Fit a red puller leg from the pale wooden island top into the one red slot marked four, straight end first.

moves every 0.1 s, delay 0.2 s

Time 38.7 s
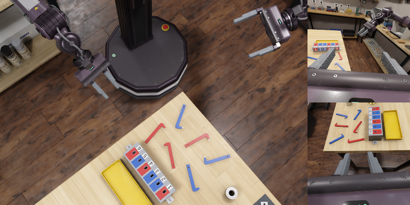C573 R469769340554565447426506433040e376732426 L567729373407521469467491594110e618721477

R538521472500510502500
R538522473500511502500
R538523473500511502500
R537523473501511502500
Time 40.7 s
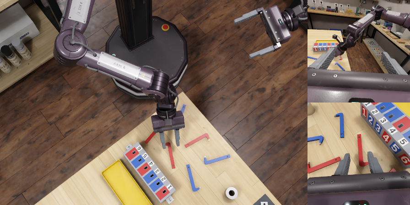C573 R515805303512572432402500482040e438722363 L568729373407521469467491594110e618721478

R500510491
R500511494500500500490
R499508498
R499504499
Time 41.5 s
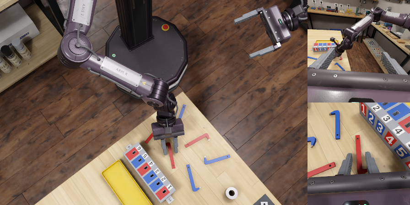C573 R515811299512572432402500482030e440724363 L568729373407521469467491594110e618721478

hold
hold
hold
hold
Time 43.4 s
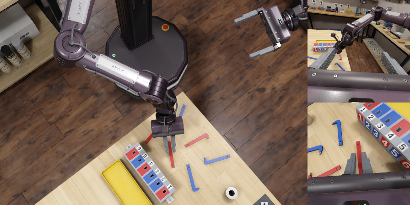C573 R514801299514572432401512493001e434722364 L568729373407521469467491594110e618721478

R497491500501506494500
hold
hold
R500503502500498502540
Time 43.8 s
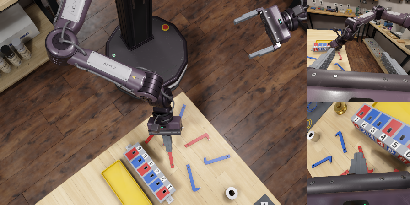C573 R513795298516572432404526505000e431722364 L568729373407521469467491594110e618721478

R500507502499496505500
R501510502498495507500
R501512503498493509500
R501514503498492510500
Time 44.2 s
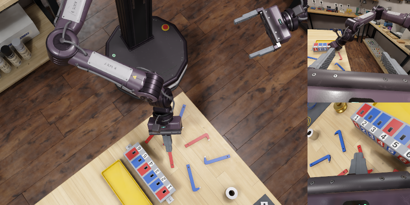C573 R513797298515572432402521501000e433722364 L568729373407521469467491594110e618721478

R501515502498493509500
R501515503499494508500
R501514503499494507500
R500512502499496505500
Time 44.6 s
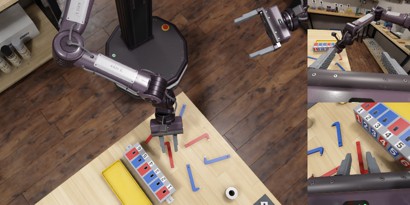C573 R514804299512572432401507490040e437724363 L568729373407521469467491594110e618721478

R499510501499498503500
R499507501
R499504501500500500490
R500502501
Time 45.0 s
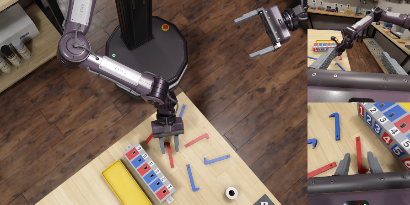C573 R515810300511572432401500484040e439725363 L568729373407521469467491594110e618721478

hold
hold
R499499501500500500470
hold
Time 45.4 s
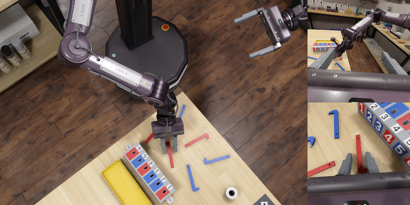C573 R515811300511572432401500484030e439726363 L568729373407521469467491594110e618721478

hold
hold
hold
hold
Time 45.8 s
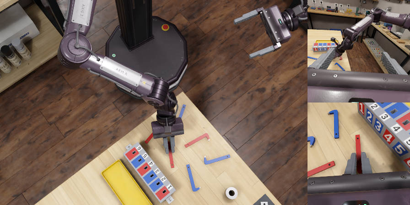C573 R515811300511572432401500484011e439726363 L568729373407521469467491594110e618721478

R499492501500501499500
R499484501500502497500
R498477500501505493500
R497474500502509489500
R496476500502511488500
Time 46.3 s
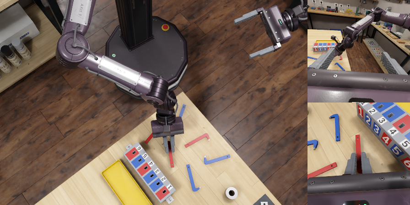C573 R514805299512572432401506488011e436724363 L568729373407521469467491594110e618721478

R496478500502511487500
R496480499502511486500e491495502
R496481498503511486500
R496483498503511487500
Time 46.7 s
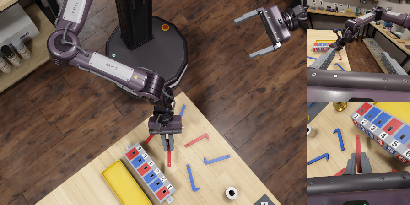C573 R513796299515572432403523504011e432723364 L568729373407521469467491594110e618721478

R494484499503511487500
R494485498503511486500
R494486498503511486500
R494487498503511487500
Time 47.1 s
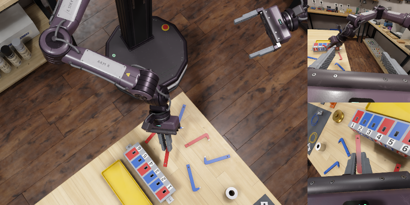C573 R511788298519572433414545524011e426722366 L568729373407521469467491594110e618721478

R494488497504511487500
R493490497504511487500
R493491497504511487500
R493491497504511486500
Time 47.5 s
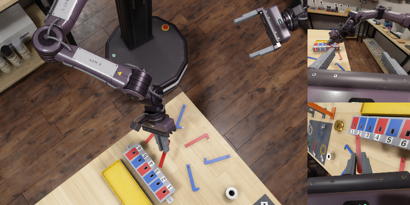C573 R508784296522571433430559540011e421722367 L568729373407521469467491594110e618721478

R493491497504511487500
R492492496505511487500
R492493496505511487500
R492494496505511487500
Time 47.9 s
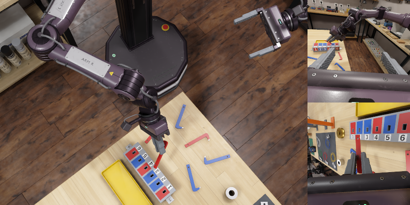C573 R505780294525571434452568555011e417723369 L568729373407521469467491594110e618721478

R493494497505511487500
R492495496505511487500
R492496496505511487500
R493496497505511487500
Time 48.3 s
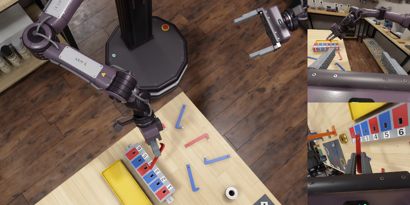C573 R502778292528571435473570566011e415724370 L568729373407521469467491594110e618721478

R493496496505510487500
R493498496506510487500
R493498497506511487500
R492498497506511487500
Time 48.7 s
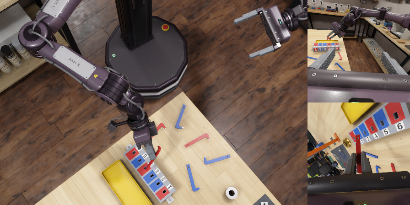C573 R498777290532570436499567574011e411725372 L568729373407521469467491594110e618721478

R493498496506510487500
R494499497507510488500
R494500498507511488500e500499500
R494500497507511488500
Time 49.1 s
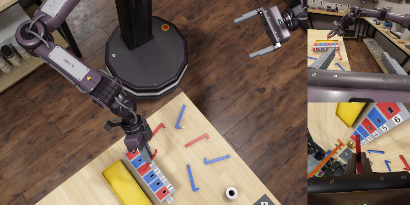C573 R495777287536570438528555579011e408726374 L568729373407521469467491594110e618721478

R495500497507510488500
R495502498507511488500
R495502499507511488500
R497502499507510488500
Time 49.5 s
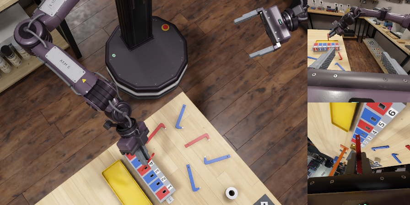C573 R493778286538570440550539577011e407726375 L568729373407521469467491594110e618721477

R497503499508510488500
R498503499508511488500
R498504501508510488500
R499504502507509489500
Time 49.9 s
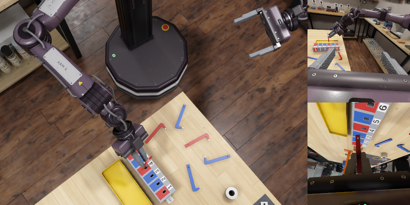C573 R491780284542570442568519571011e406727376 L568729373407521469467491594110e618721477

R500503501506508491500
R501502501504506494500
R501501502502503497500
R500500502501501498500
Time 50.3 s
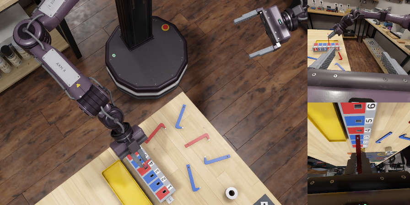C573 R491782284544569443578502563011e406729376 L567729373407521469467491594110e618721477

hold
hold
hold
hold
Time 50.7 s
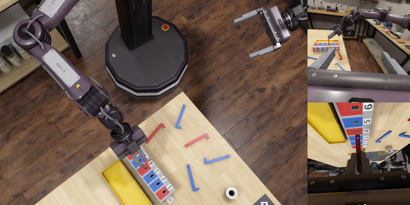C573 R491782284545569443578500562011e405729377 L568729373407521469467491594110e618721477

hold
R501498502
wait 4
R500501501
R500503502500501500500
R500504502
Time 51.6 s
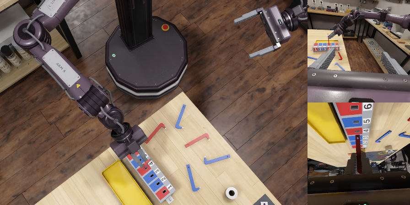C573 R491783284545569443578500562011e406729377 L568729373407521469467491594110e618721477

R500503501
R500503501
R500503502
R500503502
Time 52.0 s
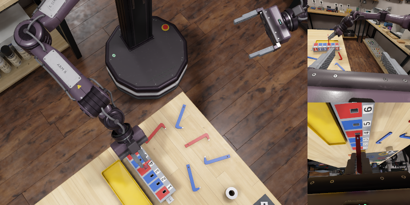C573 R491784284544569443579500561011e406729376 L568729373407521469467491594110e618721477

R500503502
R500504501
R500504501
R500504501
